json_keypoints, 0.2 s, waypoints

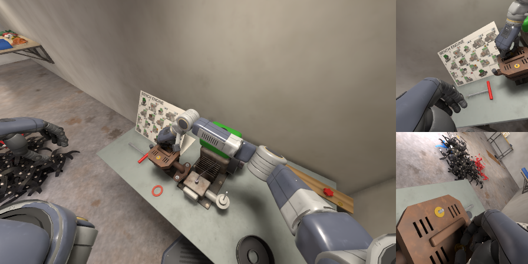R 495 184 186, 14 -2 -99, 7 100 -1, 1, tips 18 35 106, 18 59 108, 7 43 73, -10 40 66, -22 39 59. L 297 436 412, 0 -1 -100, -99 17 0, 35, tips 15 -22 124, 21 -72 126, 4 -72 125, -13 -73 121, -28 -74 110. Base. Head 5 47. Camera 112 9 722, 68 5 -73, 8 -100 0
{"right": {"points": [478.6, 185.9, 304.6, 494.5, 173.3, 185.9, 495.9, 194.5, 185.8], "thumb": [18.2, 34.7, 105.8], "index": [18.4, 58.6, 107.6], "middle": [6.6, 43.1, 73.3], "ring": [-10.3, 40.4, 65.6], "little": [-21.7, 39.3, 59.3]}, "left": {"points": [296.8, 436.8, 532.2, 269.5, 440.7, 412.2, 323.9, 431.3, 412.2], "thumb": [14.7, -21.8, 124.1], "index": [21.1, -72.2, 125.6], "middle": [4.3, -71.9, 125.2], "ring": [-12.7, -72.9, 121.4], "little": [-27.9, -74.4, 109.7]}, "base": [0.0, 0.0, 0.000], "head": [0.080, 0.821]}

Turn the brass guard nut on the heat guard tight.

{"right": {"points": [480.0, 182.4, 305.8, 497.7, 174.1, 186.9, 495.1, 195.1, 187.0], "thumb": [17.2, 33.7, 105.8], "index": [18.5, 58.7, 107.9], "middle": [6.6, 43.9, 74.3], "ring": [-10.5, 40.6, 65.9], "little": [-21.4, 39.5, 59.2]}, "left": {"points": [296.9, 436.5, 532.3, 269.5, 440.6, 412.4, 324.0, 431.2, 412.3], "thumb": [15.0, -21.4, 124.9], "index": [21.0, -72.1, 125.7], "middle": [4.3, -71.5, 125.4], "ring": [-12.7, -73.0, 121.3], "little": [-28.5, -73.7, 109.5]}}
